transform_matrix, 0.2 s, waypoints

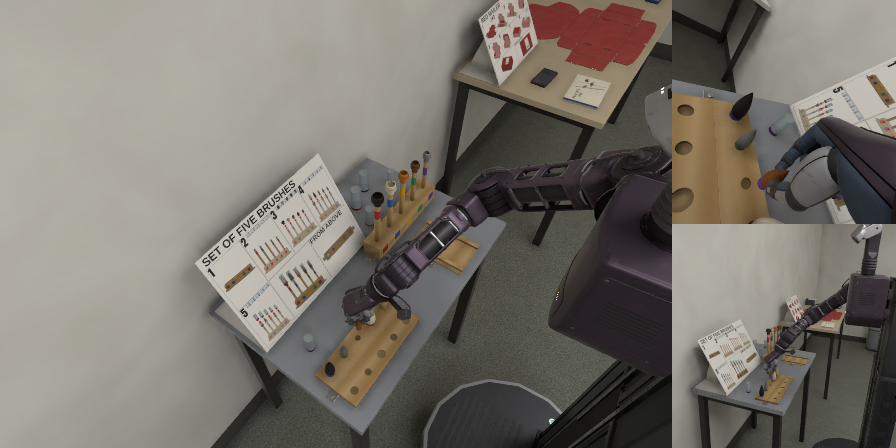R 464 83 80, 0 0 -100, 77 64 0, 3, tips 12 28 104, 13 49 105, 5 37 58, -8 33 52, -18 33 46. Base. Camera 182 496 1058, 39 -50 -77, -84 -54 -7
matrix: -0.635 0.772 0.002 0.464 0.772 0.635 0.000 0.083 -0.001 0.001 -1.000 0.080; gripper: 0.003; thumb: 0.012 0.028 0.104; index: 0.013 0.049 0.105; middle: 0.005 0.037 0.058; ring: -0.008 0.033 0.052; little: -0.018 0.033 0.046
base: 0.000 0.000 0.000

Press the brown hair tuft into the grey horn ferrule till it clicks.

matrix: -0.615 0.789 0.001 0.464 0.789 0.615 0.000 0.048 0.000 0.001 -1.000 0.122; gripper: 0.000; thumb: 0.014 0.037 0.102; index: 0.014 0.042 0.103; middle: 0.005 0.037 0.055; ring: -0.008 0.033 0.050; little: -0.018 0.033 0.045
